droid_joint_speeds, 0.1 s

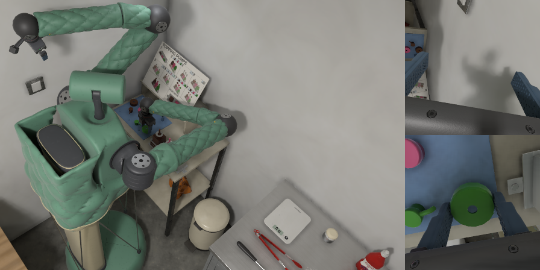R joints 84 5 -111 113 -105 73 -68, 477 205 45, 0 0 -100, 0 -100 0, 54. L joints 134 -14 9 137 -149 -96 -158, 8 365 748, 23 51 -83, -12 86 50, 110. Torso joints 752. Base. Camera -418 -879 1713, 52 38 -76, 72 -68 15

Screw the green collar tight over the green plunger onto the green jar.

[0.19, 0.05, 0.21, 0.13, 0.25, 0.15, 0.00, 0.58, 0.00, 0.00, 0.00, 0.00, 0.00, 0.00, 0.00, 0.00, -0.002, 0.000, 0.000, 0.00]
